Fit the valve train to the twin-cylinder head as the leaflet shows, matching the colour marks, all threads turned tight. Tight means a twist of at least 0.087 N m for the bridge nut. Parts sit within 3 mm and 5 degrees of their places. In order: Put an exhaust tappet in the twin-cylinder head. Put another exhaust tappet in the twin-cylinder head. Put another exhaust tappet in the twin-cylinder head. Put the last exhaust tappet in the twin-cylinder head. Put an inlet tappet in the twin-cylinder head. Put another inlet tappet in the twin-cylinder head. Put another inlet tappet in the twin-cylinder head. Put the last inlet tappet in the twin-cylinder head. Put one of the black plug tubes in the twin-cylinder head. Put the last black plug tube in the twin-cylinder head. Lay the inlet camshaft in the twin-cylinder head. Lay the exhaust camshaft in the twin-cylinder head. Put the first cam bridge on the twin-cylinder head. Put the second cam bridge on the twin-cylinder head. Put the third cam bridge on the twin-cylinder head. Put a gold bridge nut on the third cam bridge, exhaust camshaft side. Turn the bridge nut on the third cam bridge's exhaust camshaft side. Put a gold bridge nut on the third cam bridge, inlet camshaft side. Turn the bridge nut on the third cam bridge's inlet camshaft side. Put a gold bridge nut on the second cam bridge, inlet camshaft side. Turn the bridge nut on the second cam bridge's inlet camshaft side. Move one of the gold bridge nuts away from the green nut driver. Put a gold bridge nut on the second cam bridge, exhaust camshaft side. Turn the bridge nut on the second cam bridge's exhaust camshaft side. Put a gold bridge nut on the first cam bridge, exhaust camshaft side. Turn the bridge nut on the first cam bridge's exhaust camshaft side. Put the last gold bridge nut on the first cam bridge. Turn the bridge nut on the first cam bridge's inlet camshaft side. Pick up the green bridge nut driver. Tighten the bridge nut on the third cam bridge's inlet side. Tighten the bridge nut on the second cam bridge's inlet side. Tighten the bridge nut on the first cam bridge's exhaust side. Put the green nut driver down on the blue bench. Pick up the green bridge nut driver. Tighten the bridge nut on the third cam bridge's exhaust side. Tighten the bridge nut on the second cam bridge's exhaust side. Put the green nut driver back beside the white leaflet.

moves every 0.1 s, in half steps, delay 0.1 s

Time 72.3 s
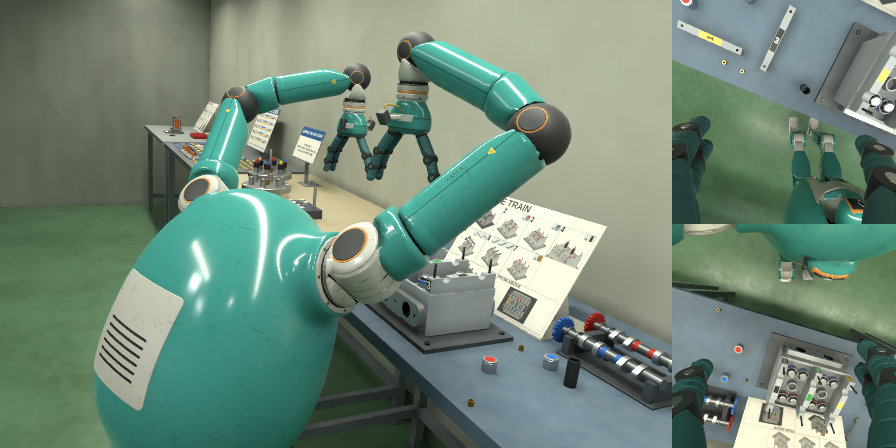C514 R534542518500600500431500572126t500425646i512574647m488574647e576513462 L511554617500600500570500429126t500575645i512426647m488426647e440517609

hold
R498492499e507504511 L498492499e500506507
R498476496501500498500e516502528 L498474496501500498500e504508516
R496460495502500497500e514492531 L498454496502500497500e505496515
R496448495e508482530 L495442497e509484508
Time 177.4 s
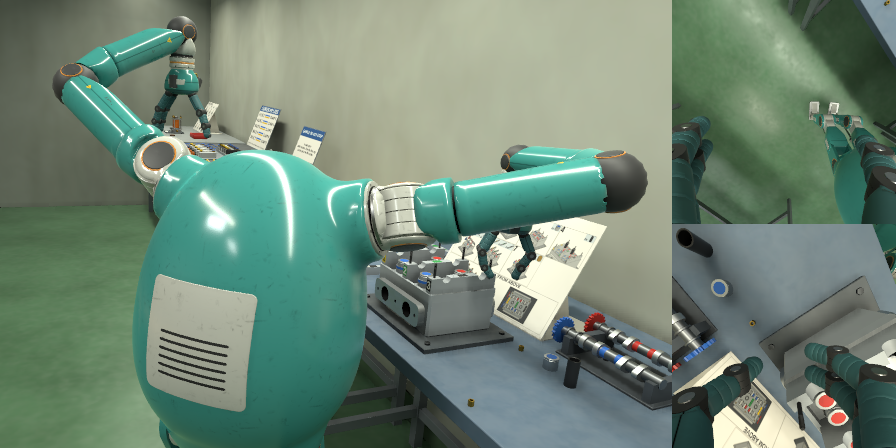C514 R596592536499600501401499514038t500472646i512527647m488526647e607527461 L403535611500600500594500465126t500575645i512426647m488426647e361511560

R569550438499528498500
R564558441500526500500
R560564447500522500500
R547568458499518498500
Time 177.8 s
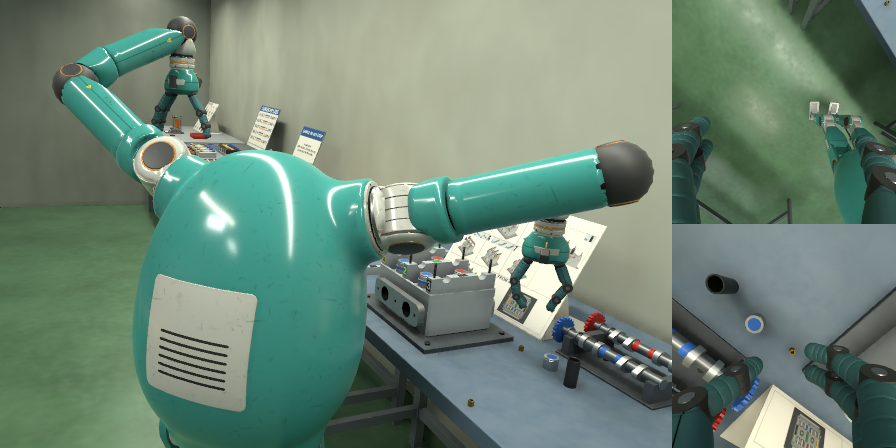C514 R611603522499600500406499534038t500472646i512527647m488526647e602523450 L403535611500600500594500465126t500575645i512426647m488426647e361511560

R530568472501512497500
R515556487502506499500
R505538497
R500520500
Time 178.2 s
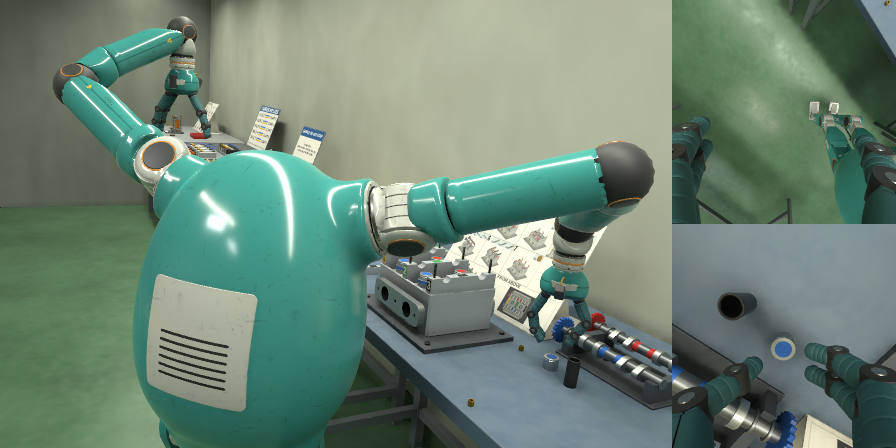C514 R619617515500600501410499544038t500472646i512527647m488526647e602524450 L403535611500600500594500465126t500575645i512426647m488426647e361511560

hold
R498500501
hold
R500504500
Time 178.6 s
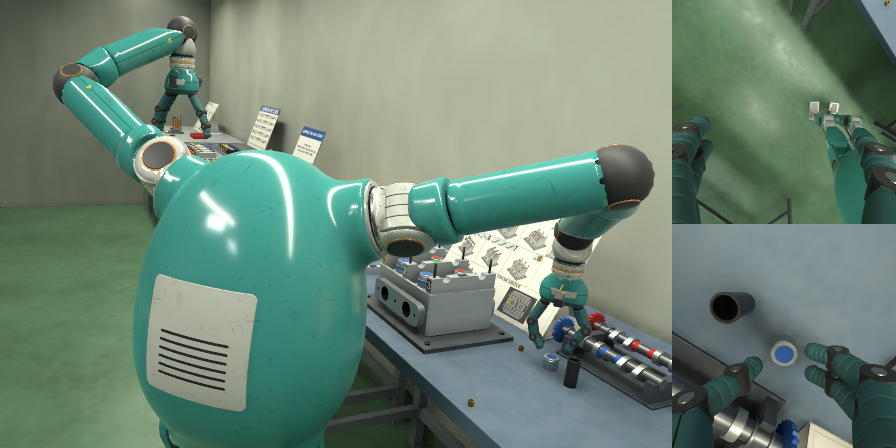C514 R619620515500600501410499544038t500472646i512527647m488526647e603525451 L403535611500600500594500465126t500575645i512426647m488426647e361511560

R501516502
R502528503497500499500
R501530502
R502524499
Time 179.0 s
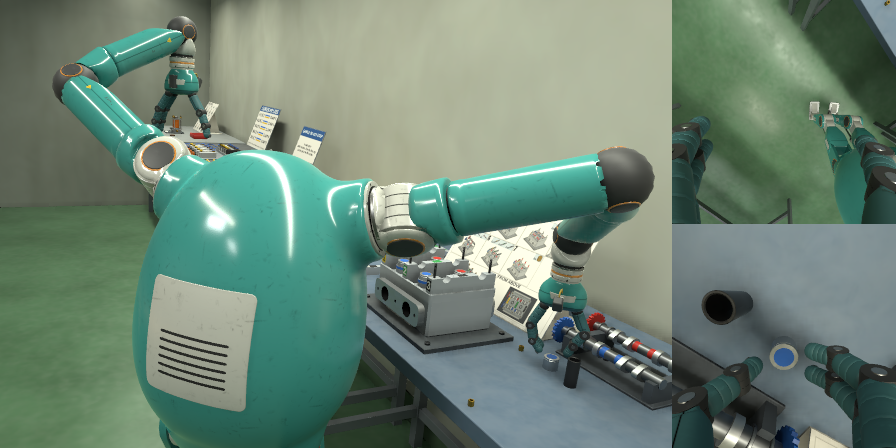C514 R619623516500600500410500543038t500472646i512527647m488526647e604526453 L403535611500600500594500465126t500575645i512426647m488426647e361511560

R502514499
hold
hold
Rt500505500i500495500m500495500
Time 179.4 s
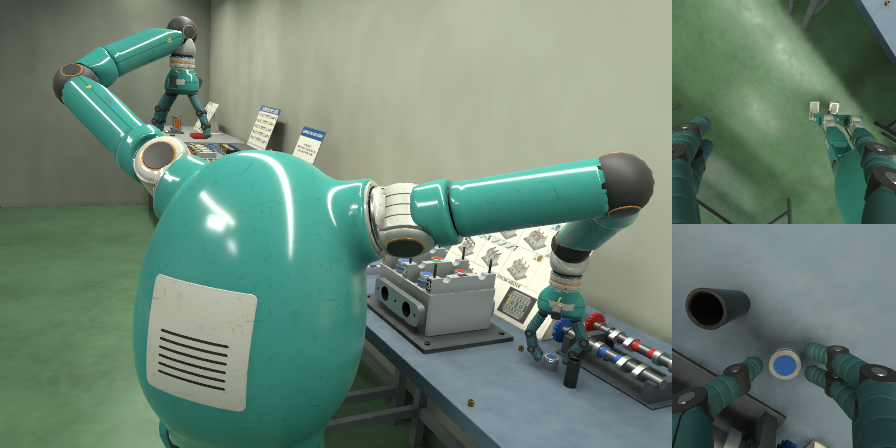C514 R619627515500600500410500544038t500472646i512527647m488526647e605528454 L403535611500600500594500465126t500575645i512426647m488426647e361511560

Rm500494500
Rt500505500i500495500
Rt500505500i500495500m500494500
Rt500505500i500495500
Rt500504499i500497499m500497499
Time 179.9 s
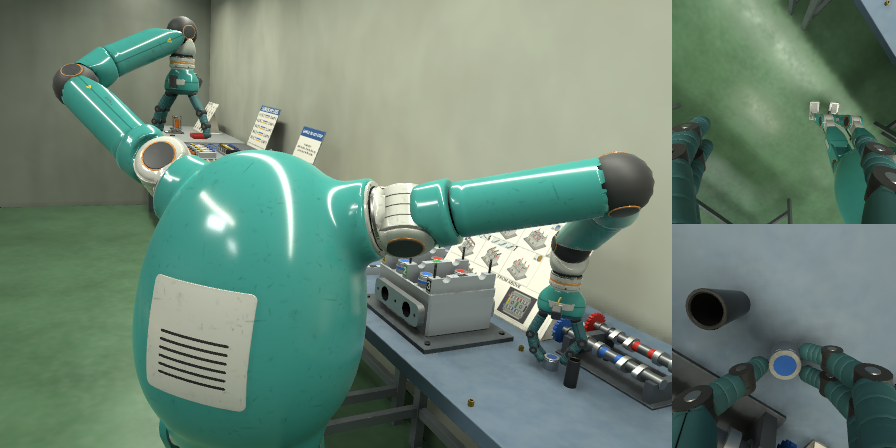C514 R619627515500600500410500544027t500477646i512521647m488521647e605528454 L403535611500600500594500465126t500575645i512426647m488426647e361511560

Rt500505498i500497499m500496498
hold
Rt500507498i500495499m500494498
hold
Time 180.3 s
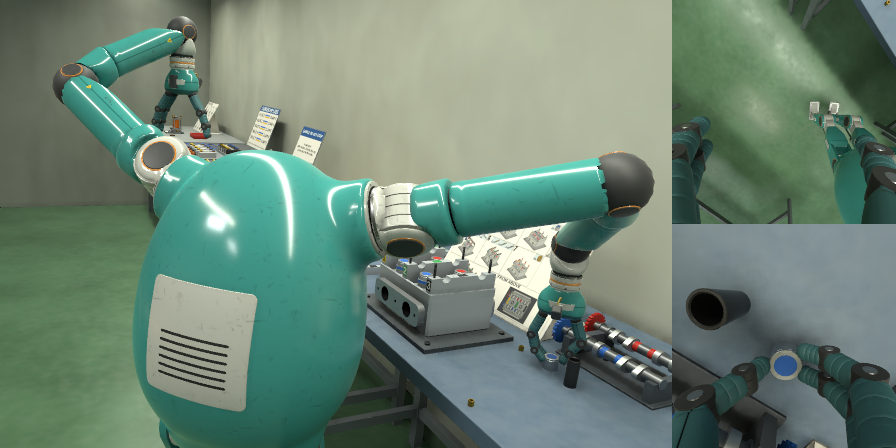C514 R619627515500600500410500544023t500479645i512519647m488519647e605528454 L403535611500600500594500465126t500575645i512426647m488426647e361511560

hold
R498482501
R497462502
R487440506500494500500
R477426513500488500500
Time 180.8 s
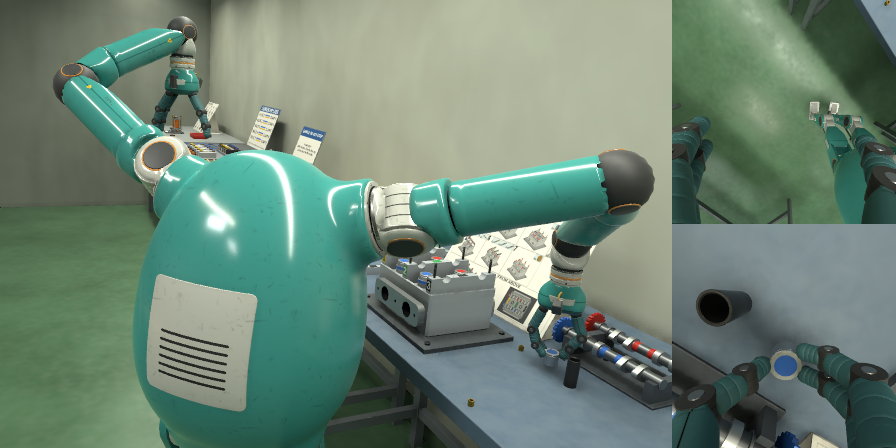C514 R619623516500600500410500544023t500480645i512519647m488519646e604526452 L403535611500600500594500465126t500575645i512426647m488426647e361511560

R461422522500480500500
R448420531498474501500
R440426536498468501500
R433432541498466501500
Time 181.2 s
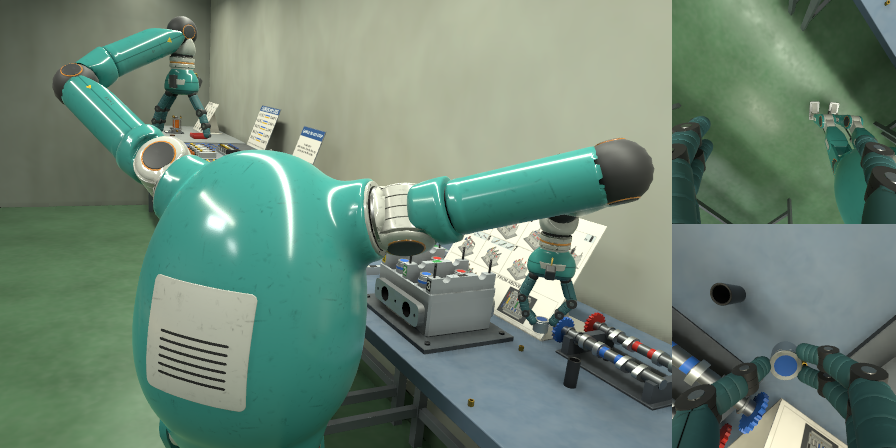C514 R611606520500600499405501530022t500480645i512519647m488519646e602522450 L403535611500600500594500465126t500575645i512426647m488426647e361511560

R429438541498464501500
R426442544498464501500
R422448546498466501500
R422454549498466501500e523518569
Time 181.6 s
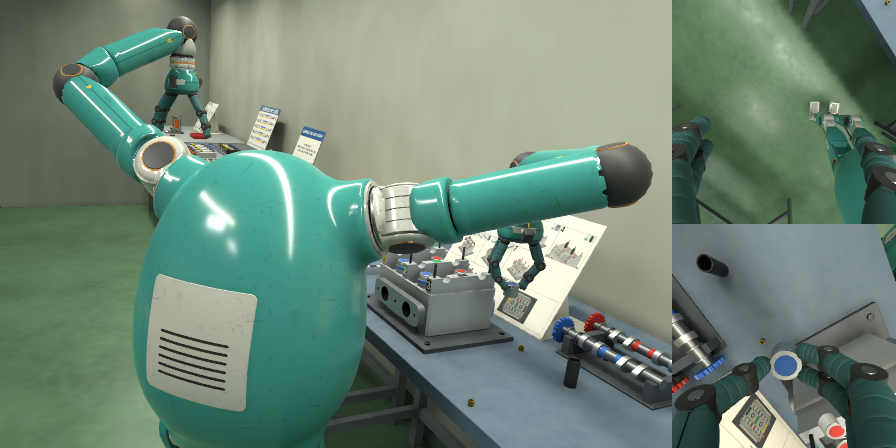C514 R595592529501600499400501504022t500480645i512519647m488519646e605525456 L403535611500600500594500465126t500575645i512426647m488426647e361511560

R417462549498464501500
R416468550498464501500
R414480552498468501500
R416498550498472501500
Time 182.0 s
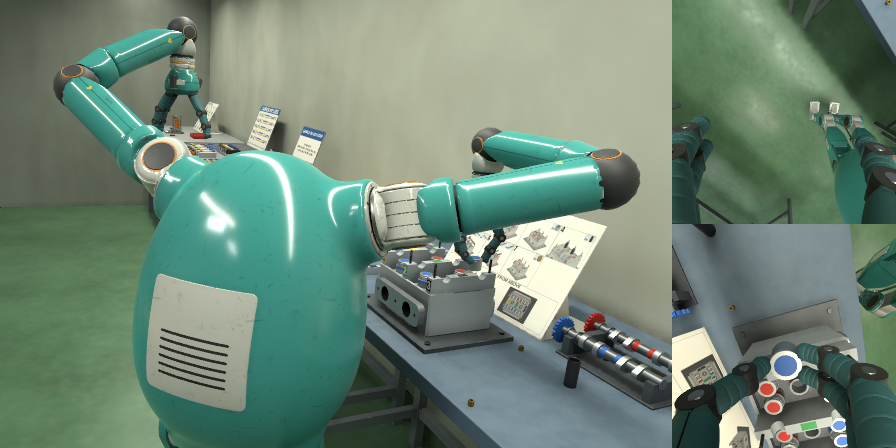C514 R577583540501600498403500477022t500480645i512519647m488519646e609529473 L403535611500600500594500465126t500575645i512426647m488426647e361512560

R433526541498478501500
R454548529500484500500
R477548513501492502500
R492538503
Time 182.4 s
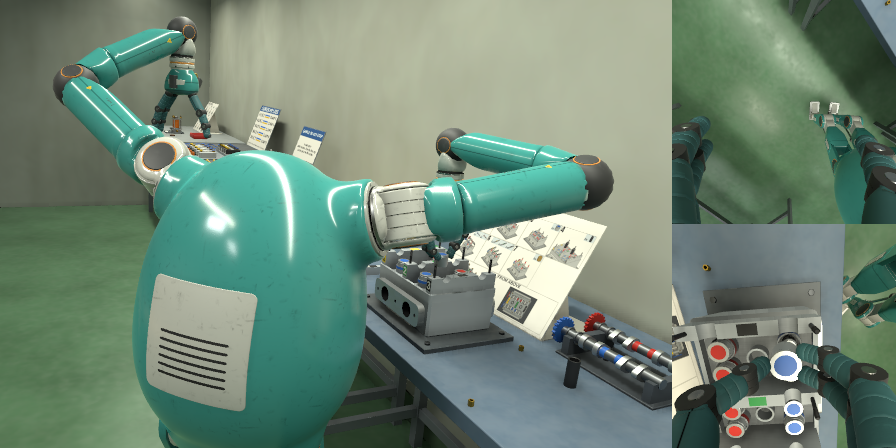C514 R562587549502600497408500460022t500480645i512519647m488519646e610534493 L403535611500600500594500465126t500575645i512426647m488426647e361512560

R500522500
hold
hold
hold
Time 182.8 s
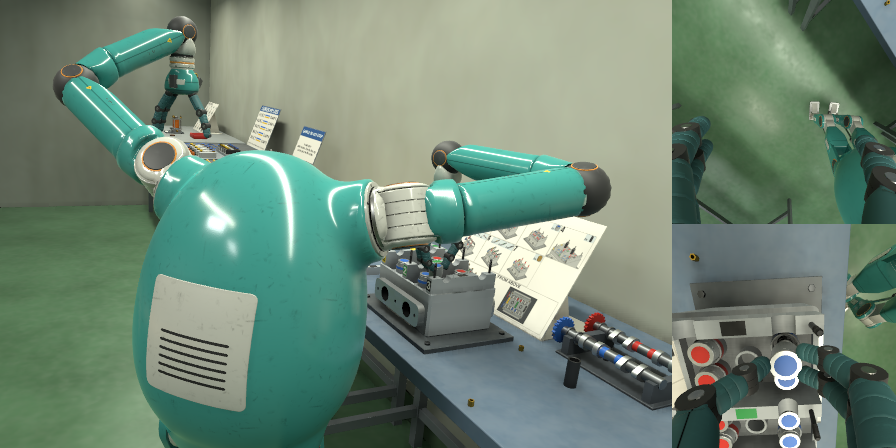C514 R561592549501600497409499459022t500480645i512519647m488519646e610536494 L403535611500600500594500465126t500575645i512426647m488426647e361512560

hold
R500504500
R501508497
R501512497
R500512500
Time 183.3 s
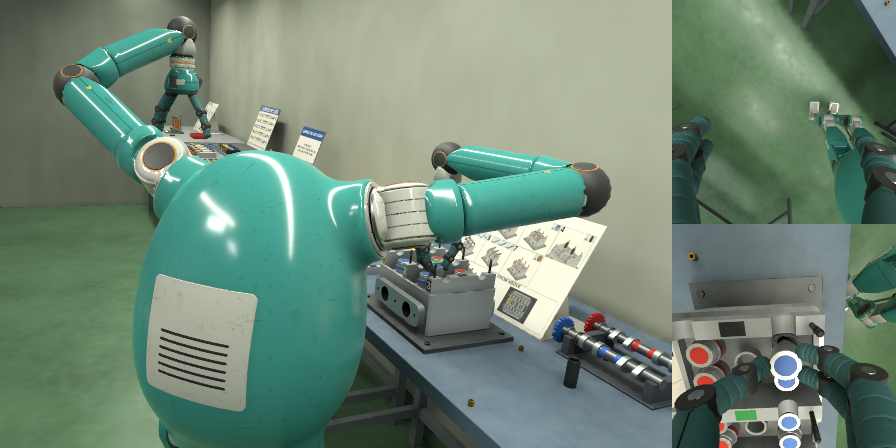C514 R561593549501600497409499459022t500480645i512519647m488519646e610537493 L403535611500600500594500465126t500575645i512426647m488426647e361512560

R500510500
R500510500
R502510499
R502508499
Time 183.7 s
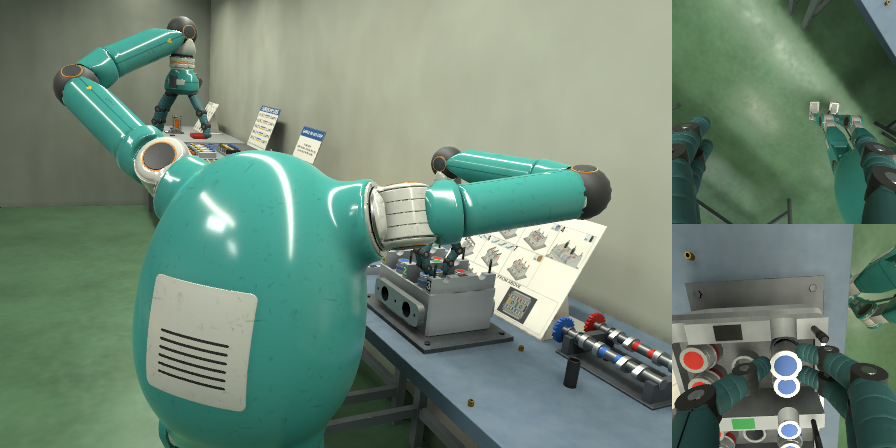C514 R561596549501600497409499459022t500480645i512519647m488519646e610538493 L403535611500600500594500465126t500575645i512426647m488426647e361512560

R501504502
hold
R499502503
R498502501
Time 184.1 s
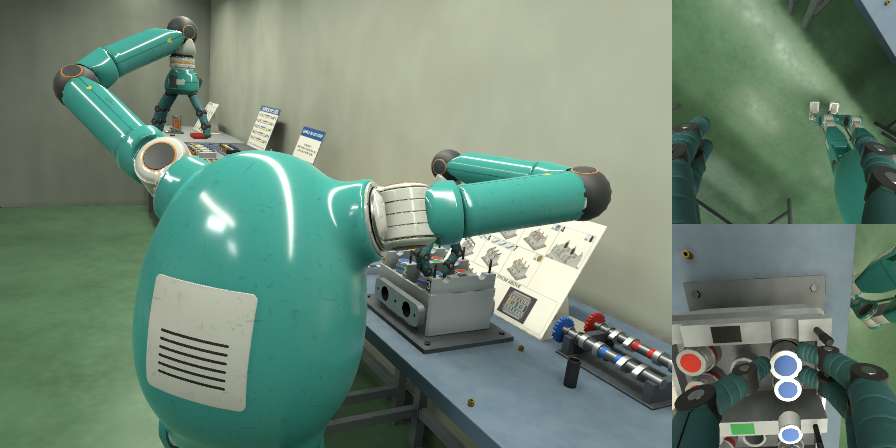C514 R562597549501600497409499459022t500480645i512519647m488519646e610538493 L403535611500600500594500465126t500575645i512426647m488426647e361512560

R497502499
hold
R499502498
Re499492496
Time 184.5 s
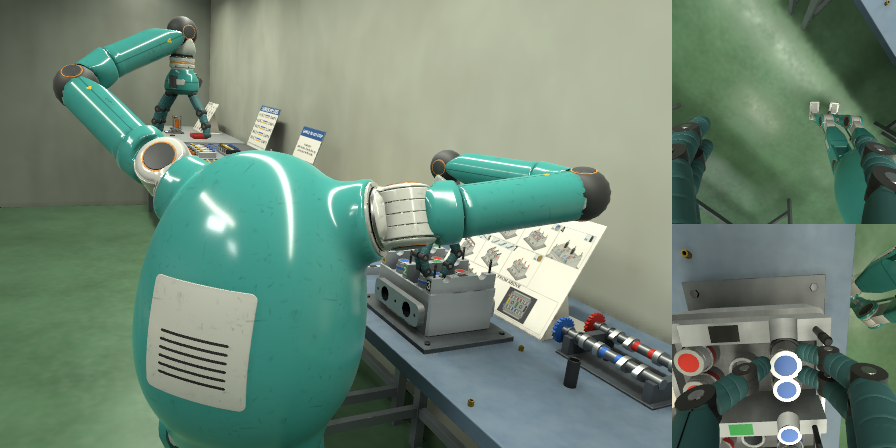C514 R561597549501600497409499459022t500480645i512519647m488519646e610539494 L403535611500600500594500465126t500575645i512426647m488426647e361512560

R502500499
R502500499
R503502501
R501502502
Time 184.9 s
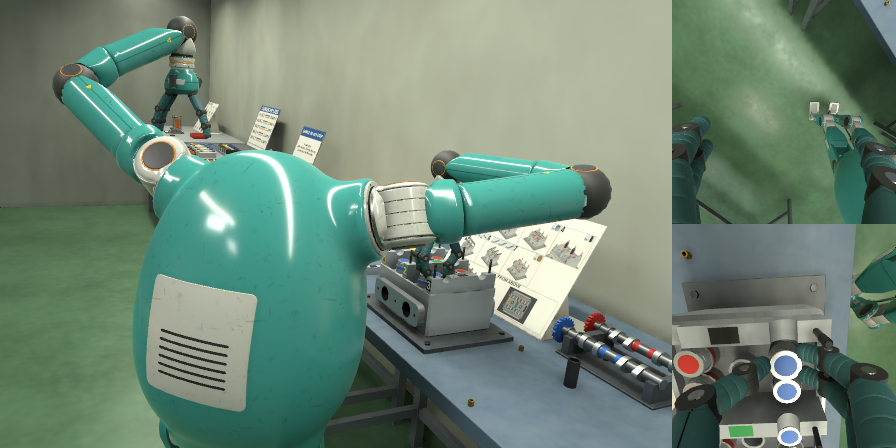C514 R561598549501600497409499459022t500480645i512519647m488519646e610538493 L403535611500600500594500465126t500575645i512426647m488426647e361511560

R498506501
R498510501
R500510500
R500508500
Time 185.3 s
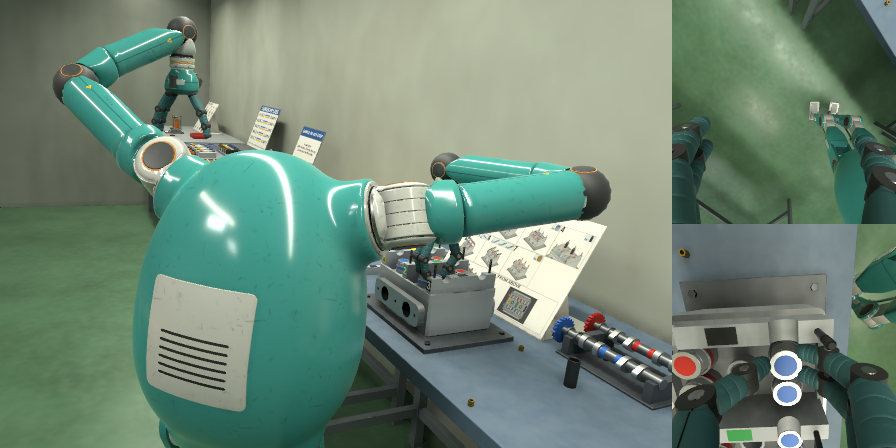C514 R561599549501600497409499459022t500480645i512519647m488519646e610538494 L403535611500600500594500465126t500575645i512426647m488426647e361511560

R500506500
R500504500
R500502500
hold
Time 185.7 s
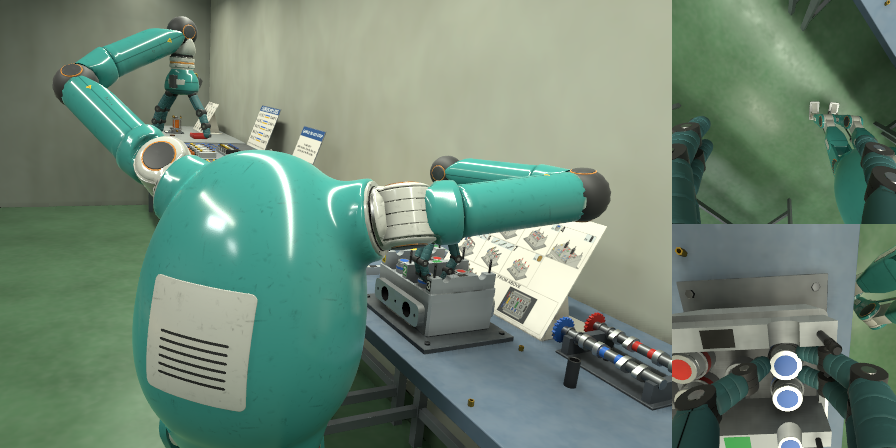C514 R561601549501600497409499459022t500480645i512519647m488519646e610539494 L403535611500600500594500465126t500575645i512426647m488426647e361511560

hold
Rt500503499i500498499m500497500
R500500500500496500500t500501500i500499500m500499500
R500498500500494500500t500498500i500502500m500502500
R500494500500496500500t500497500i500503500m500503500
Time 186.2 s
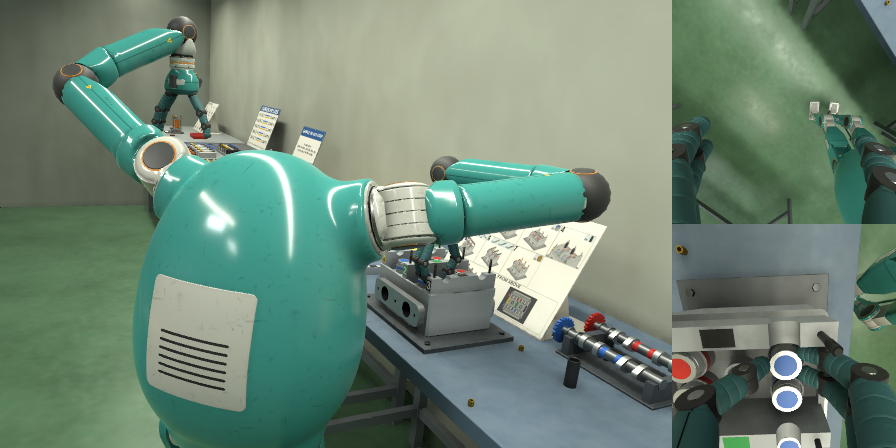C514 R561601549501600497410499457024t500479646i512519647m488520647e610539494 L403535611500600500594500465126t500575645i512426647m488426647e361511560

R500476500500498500500t500496500i500504500m500504500
R498454501t500501500i500500499m500500499
R492430513500502500500t500498500i500503500m500502500
R480418528500506500500
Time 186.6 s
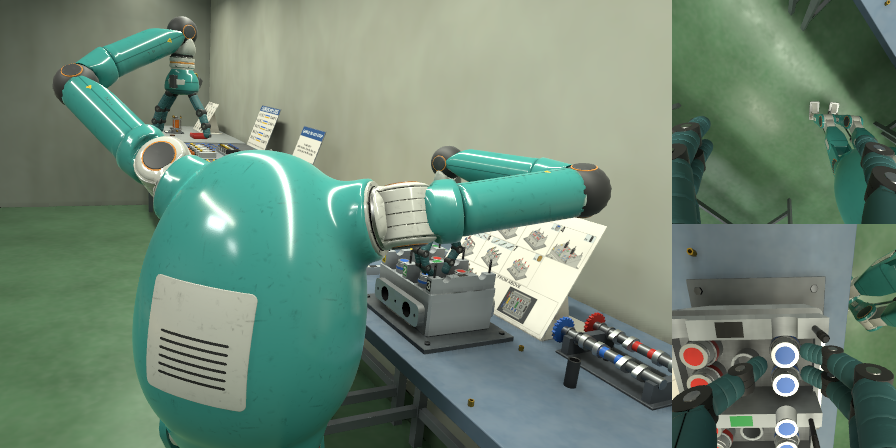C514 R561593549501600498410499457029t500477646i512522646m488522646e610537493 L403535611500600500594500465126t500575645i512426647m488426647e361511560

R466434553500508500500
R453458573500510500500
R447480585502514499500m500501500e461494599
R445496589502516499500e454496595
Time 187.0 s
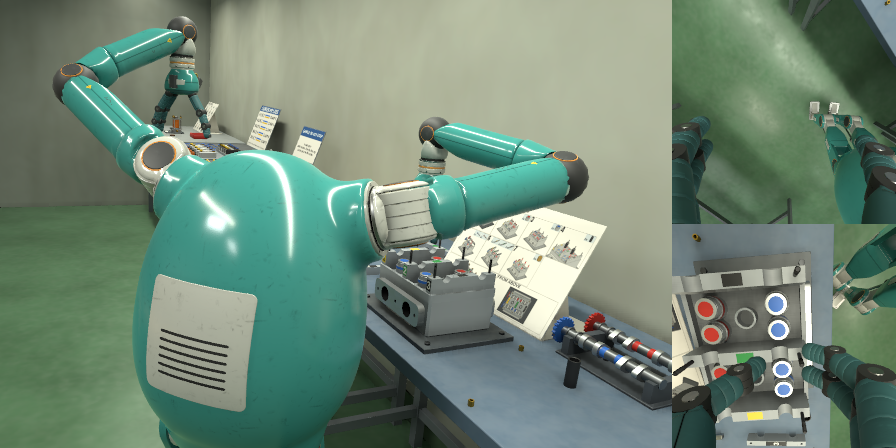C514 R553581562500600498407499463032t500475646i512524647m488524647e606534507 L403535611500600500594500465126t500575645i512426647m488426647e361511560

R443510587503516501500
R442518586503516501500
R446530583503516501500
R448534584503516501500
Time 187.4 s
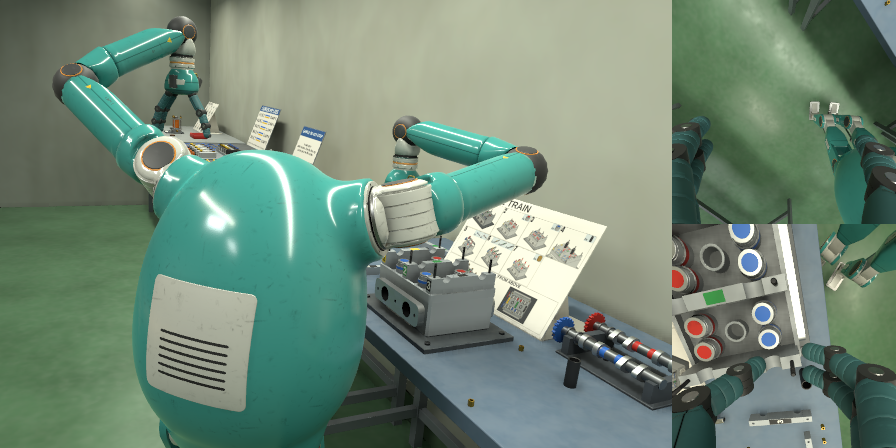C514 R540583581500600498403500475033t500475646i512524647m488524647e594535527 L403535611500600500594500465126t500575645i512426647m488426647e361511560

R450542583503516501500
R451550577503516501500
R455560569503514501500
R461570563503512501500
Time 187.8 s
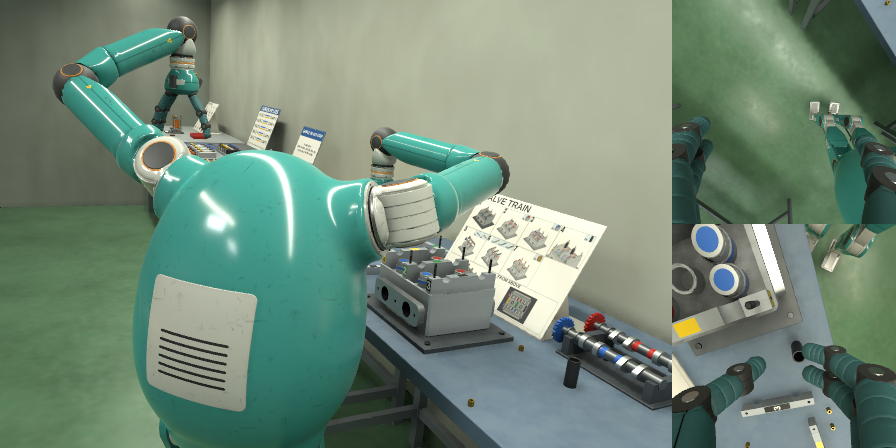C514 R529593599500600499401500487033t500475646i512524647m488524647e581540542 L403535611500600500594500465126t500575645i512426647m488426647e361511560

R472576548503510501500e460534530
R484572530503506501500
R493558515
R498542504502502499500
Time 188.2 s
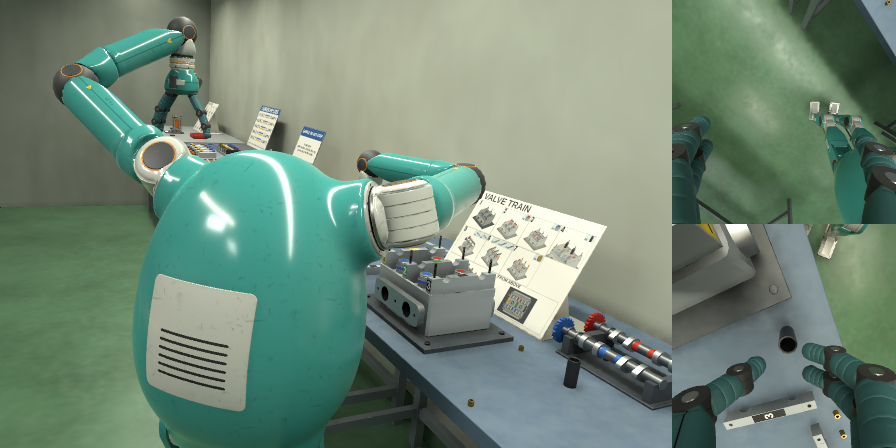C514 R523610608500600499400500493033t500475646i512524647m488524647e571549550 L403535611500600500594500465126t500575645i512426647m488426647e361511560

R500522500
R500508500
hold
hold
R499508496
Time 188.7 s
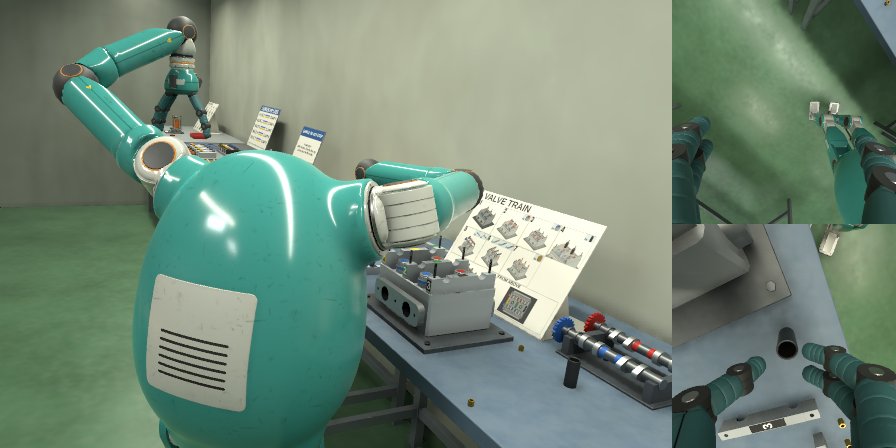C514 R523613608501600500400501494033t500475646i512524647m488524647e571551550 L403535611500600500594500465126t500575645i512426647m488426647e361511560

R495516493501498502500
R497526495
R499530498
R500532500
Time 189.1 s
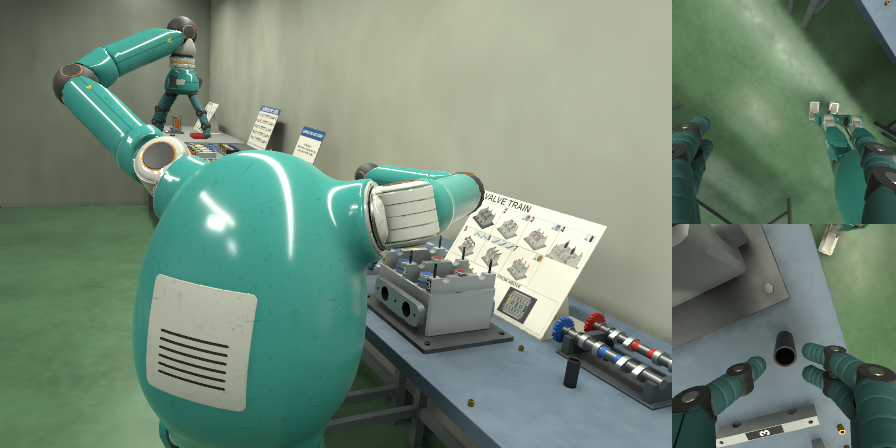C514 R523616607500600500400500493033t500475646i512524647m488524647e571552549 L403535611500600500594500465126t500575645i512426647m488426647e361511560

R500530500
R500524500
R500518500
hold
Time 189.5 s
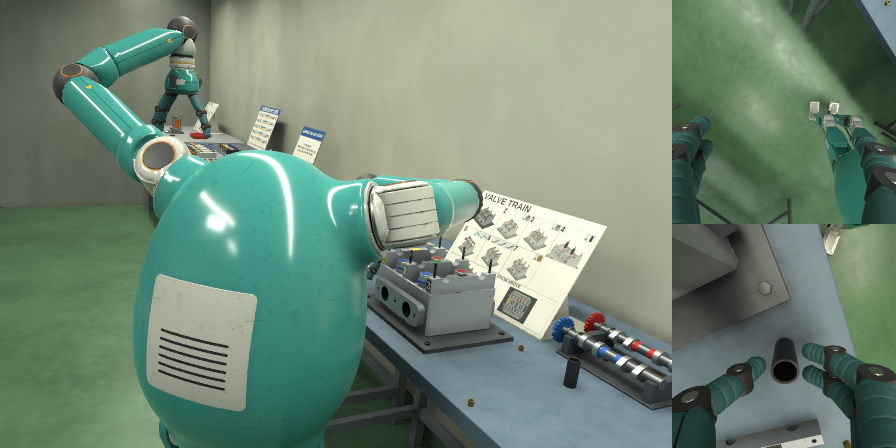C514 R522622607500600500400500493033t500475646i512524647m488524647e571556549 L403535611500600500594500465126t500575645i512426647m488426647e361511560

hold
R500500500t500505500i500496500m500495500
Rt500509500i500492500m500492500
Rt500504499i500497499m500497499
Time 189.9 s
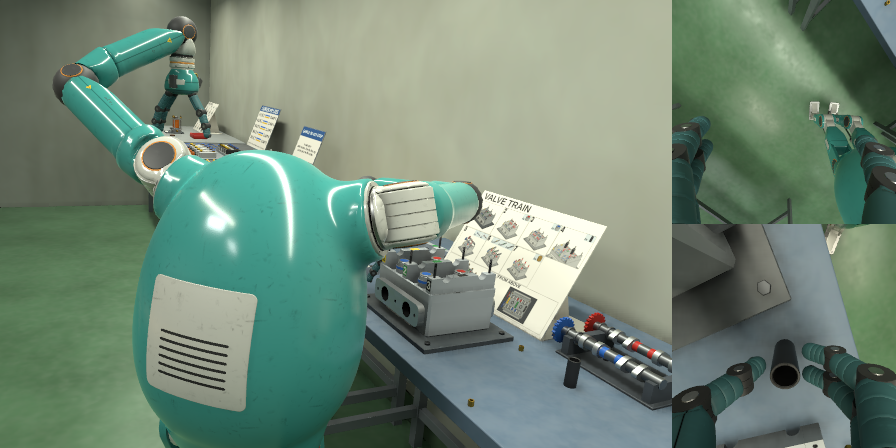C514 R522624607500600500400500493029t500477646i512523647m488523647e571557549 L403535611500600500594500465126t500575645i512426647m488426647e361511560

Rt500503500i500497500m500497500
Rt500505500i500495500m500495500
Rt500504500i500496500m500496500
Rt500504500i500495500m500495500
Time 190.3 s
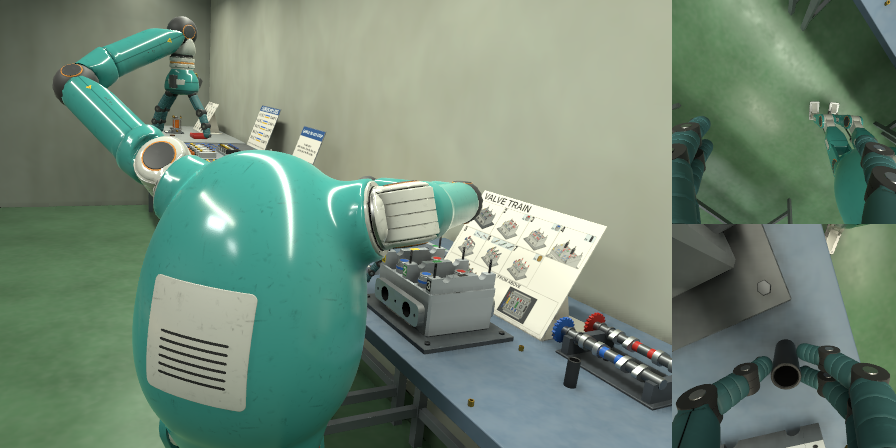C514 R522624607500600500400500493020t500482646i512519647m488518647e571557549 L403535611500600500594500465126t500575645i512426647m488426647e361511560

Rt500502499i500499499m500498499
Rt500506497i500497498m500496498
Rt500507497i500496498m500495498
Rt500507497
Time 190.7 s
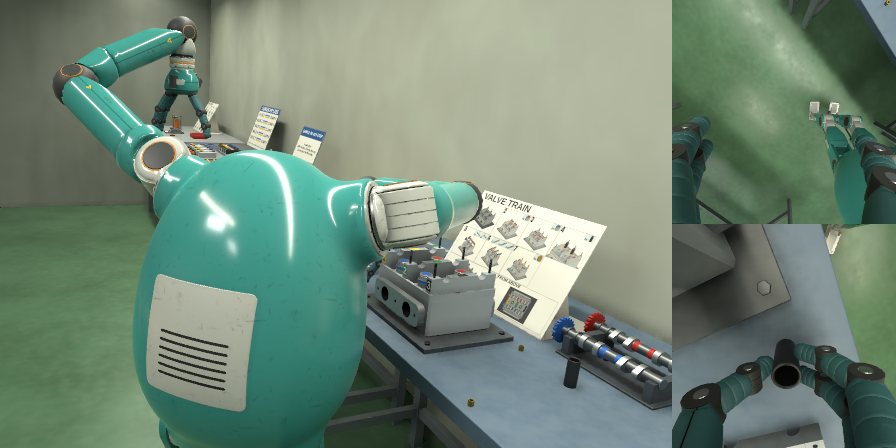C514 R522624607500600500400500493017t500483646i512517646m488517647e571557549 L403535611500600500594500465126t500575645i512426647m488426647e361511560

Ri500495499
Rt500506498
Rm500494498
hold
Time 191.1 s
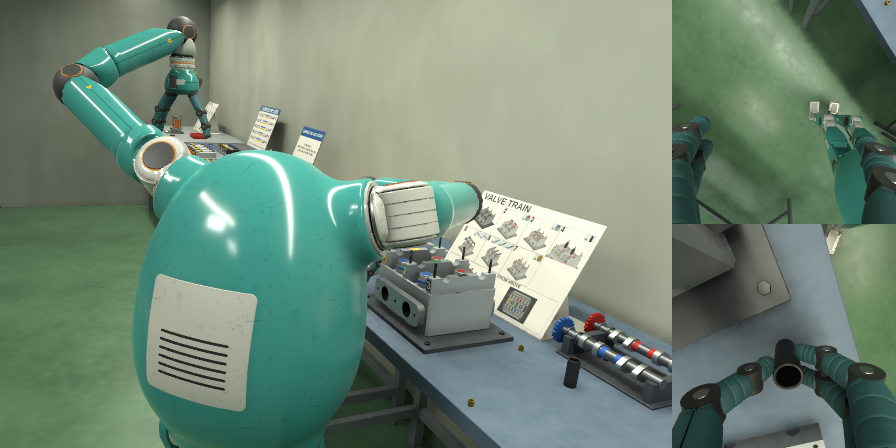C514 R522624607500600500400500493016t500484645i512517646m488517647e571557549 L403535611500600500594500465126t500575645i512426647m488426647e361511560

R500496500
R500482500
R502466499
R503446498500496500500
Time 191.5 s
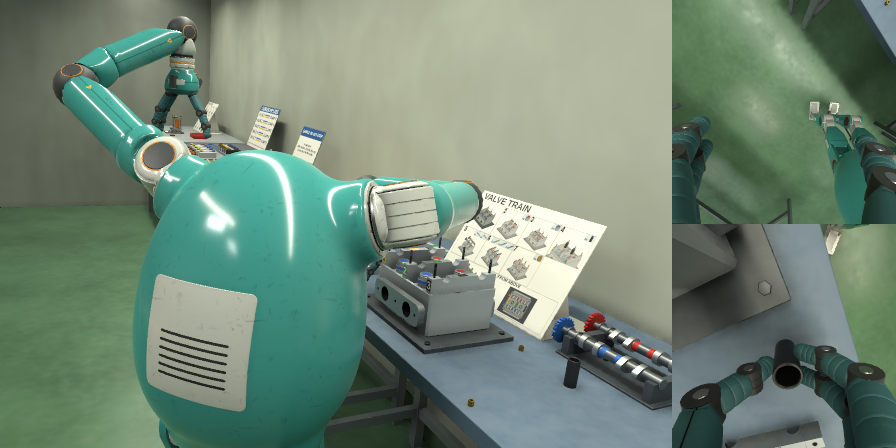C514 R522622607500600500400500493016t500484645i512516646m488516646e571556549 L403535611500600500594500465126t500575645i512426647m488426647e361511560

R508430494500494500500e513456494
R516418489499490503500
R527414479499486503500
R537416472501486502500
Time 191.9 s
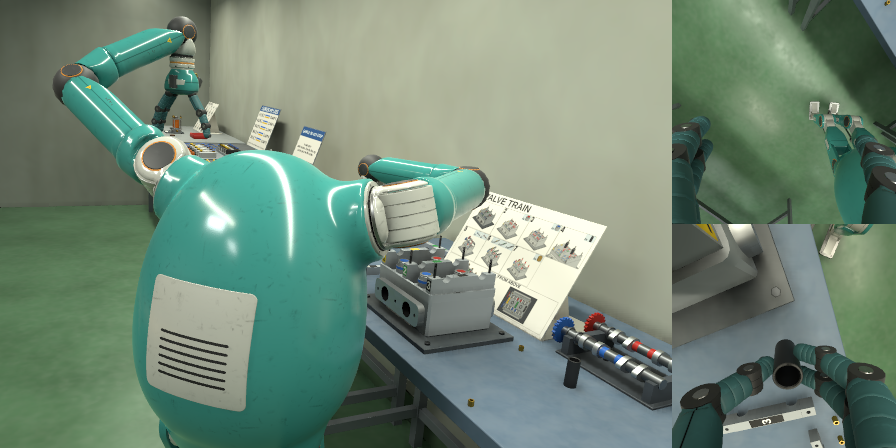C514 R525607606499600501401499488016t500484645i512516646m488516646e574548548 L403535611500600500594500465126t500575645i512426647m488426647e361511560

R546422468500484500500
R554430463498482501500
R561440458499484503500
R569450452499484503500e554472444
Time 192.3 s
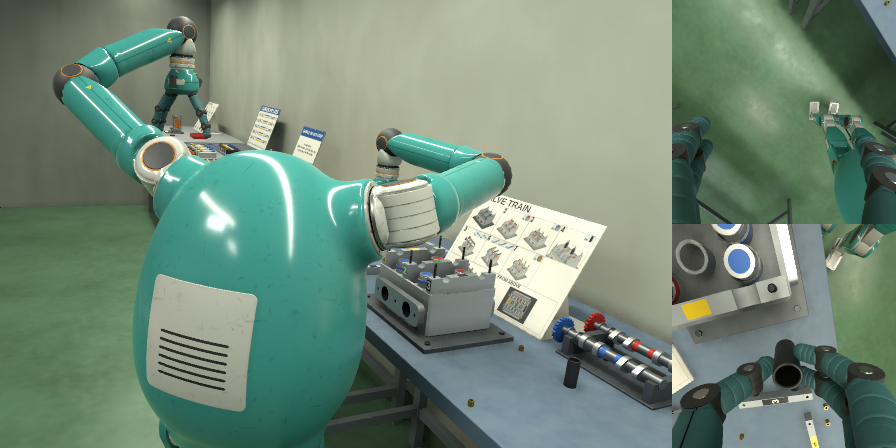C514 R534590599498600501403498476016t500484645i512516646m488516646e583540540 L403535611500600500594500465126t500575645i512426647m488426647e361511560

R573460450498484501500
R574474449500484500500
R573492447501486502500
R564516456500490500500
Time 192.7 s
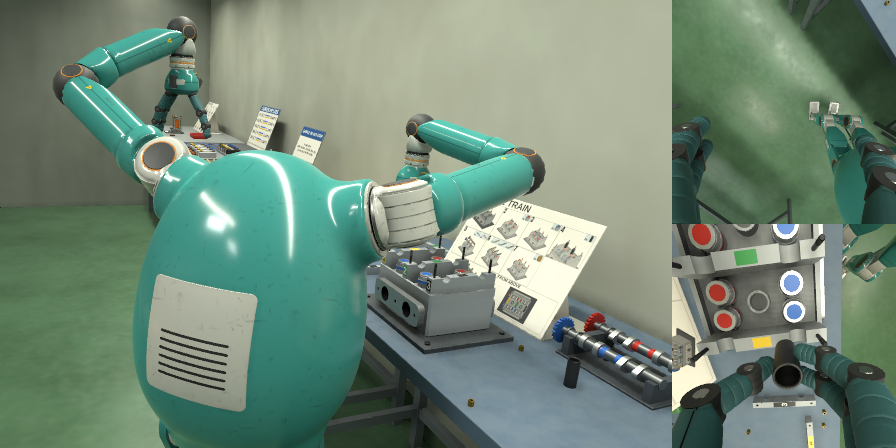C514 R550581588497600501407497464016t500484645i512516646m488516646e595535527 L403535611500600500594500465126t500575645i512426647m488426647e361512560

R548534467498492501500
R525540483
R509534496
R501518502
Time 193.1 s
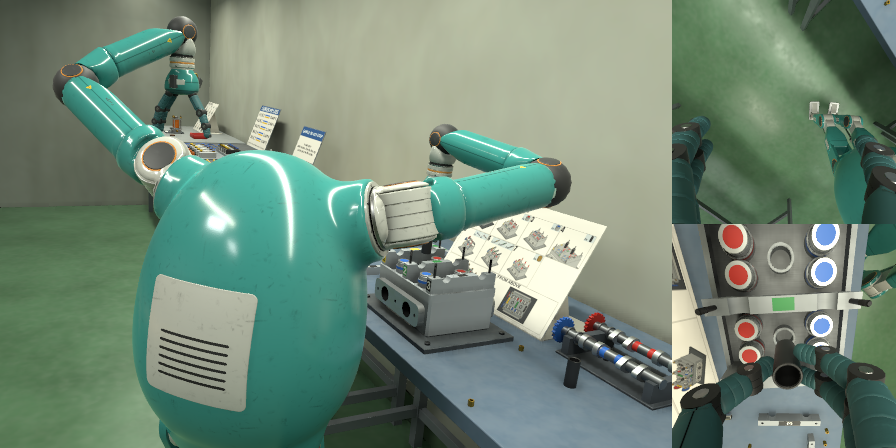C514 R561587581495600501409496458016t500484645i512516646m488516646e602539516 L403535611500600500594500465126t500575645i512426647m488426647e361512560

R500506500
hold
hold
R498502501499500498500
R496508501498502497500
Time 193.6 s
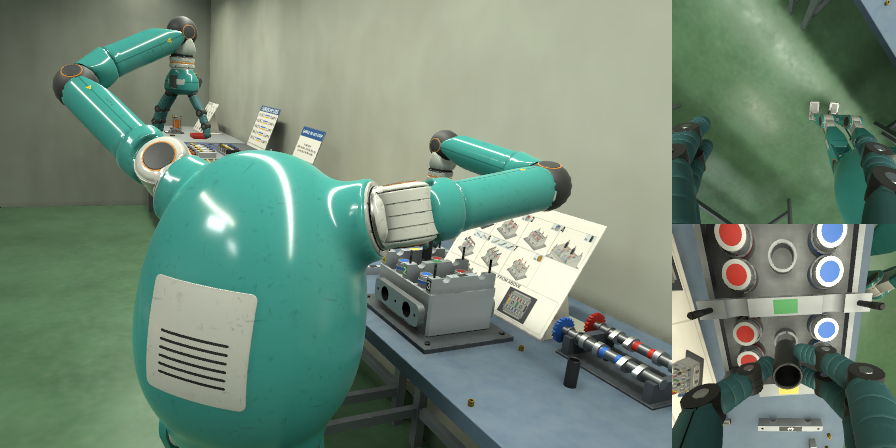C514 R561589581495600501409496459016t500484645i512516646m488516646e603540516 L403535611500600500594500465126t500575645i512426647m488426647e361512560

R496510501497502495500
R497510499495500496500
R498510501495500496500
R497510502492502496500
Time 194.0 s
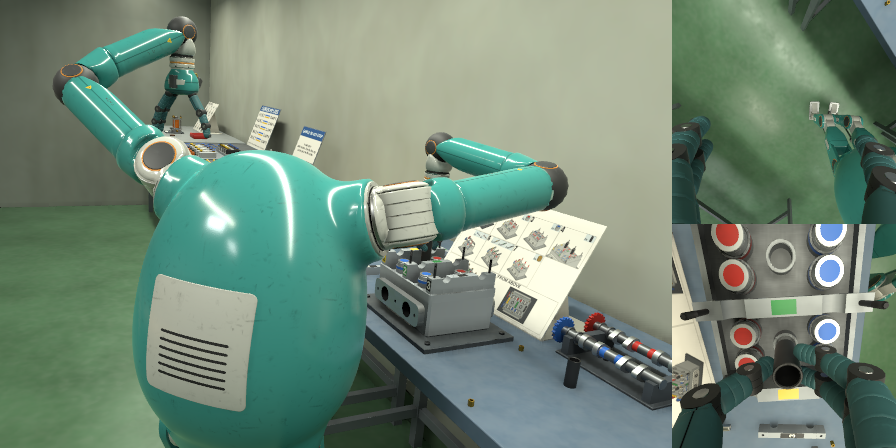C514 R561591581498600498409498459016t500484645i512516646m488516646e602540518 L403535611500600500594500465126t500575645i512426647m488426647e361512560

R498510504492502496500
R498510504489500495500
R498508504487500495500
R498506504489500495500
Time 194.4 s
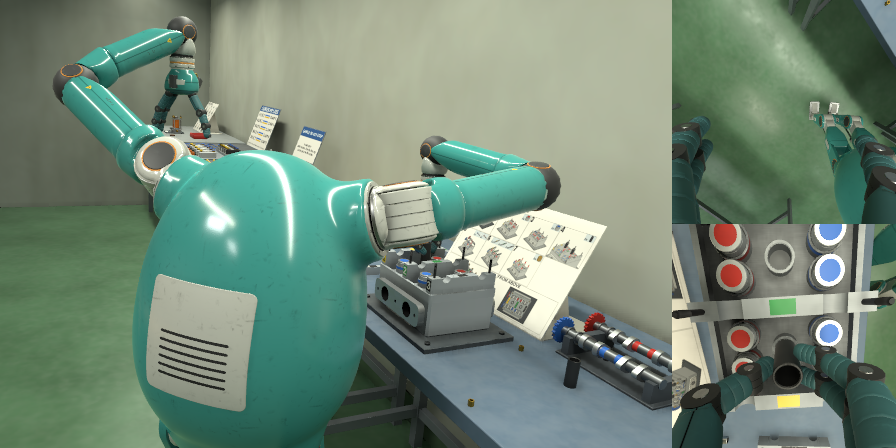C514 R560593581502600492408498460016t500484645i512516646m488516646e599541522 L403535611500600500594500465126t500575645i512426647m488426647e361512560

R499504503e492494510
R499502503
R499502503
R498502504
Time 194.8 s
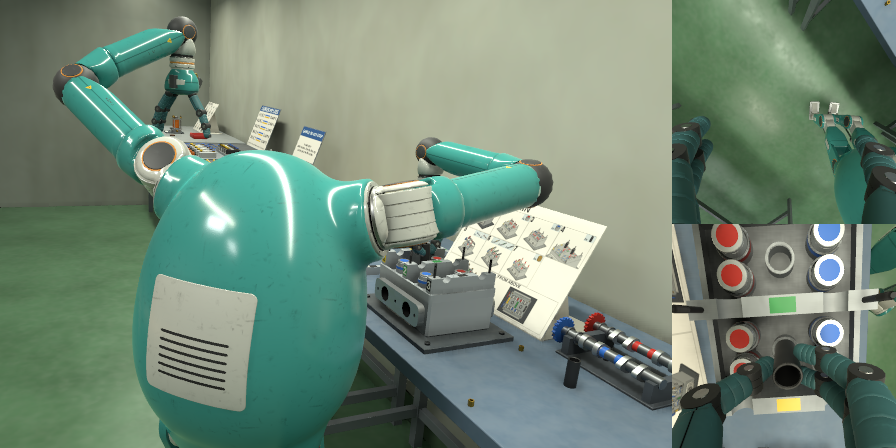C514 R560594582504599487408499460016t500484645i512516646m488516646e597540525 L403535611500600500594500465126t500575645i512426647m488426647e361512560

hold
R499500503503500501500
R500500500507500503500
R502502496508500504500
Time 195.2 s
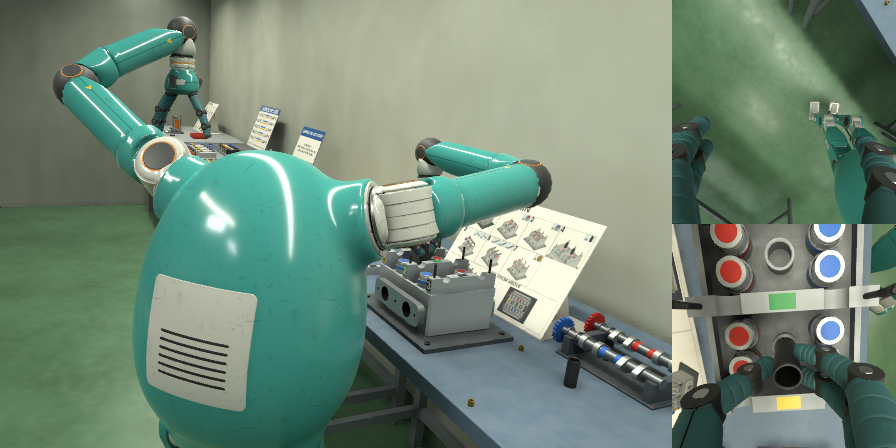C514 R560595583504599488408499460016t500484645i512516646m488516646e597541526 L403535611500600500594500465126t500575645i512426647m488426647e361512560

R503502493511500505500
R503502493513500505500
R503502493513500505500
R504504495508500504500
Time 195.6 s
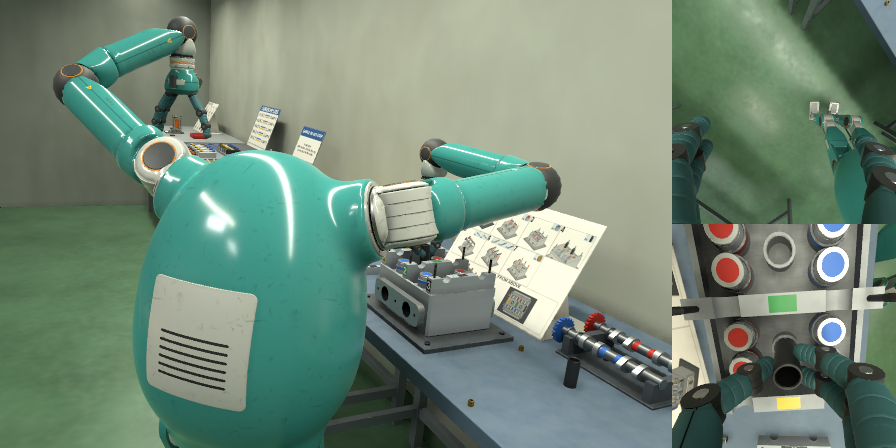C514 R560595582500600496408499460016t500484645i512516646m488516646e600541521 L403535611500600500594500465126t500575645i512426647m488426647e361512560

R502504496
R500506500
R500508500
R500510500
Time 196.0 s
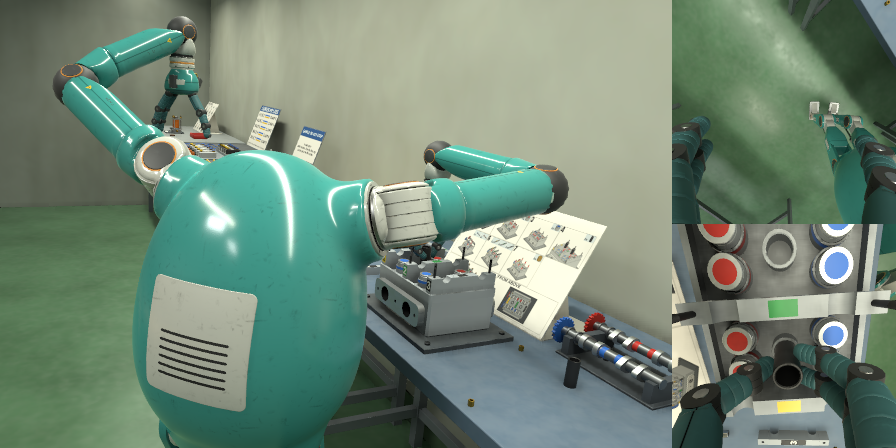C514 R560596581498600499408498460016t500484645i512516646m488516646e602542518 L403535611500600500594500465126t500575645i512426647m488426647e361512560

R500512500
R500510500
R500508500
hold
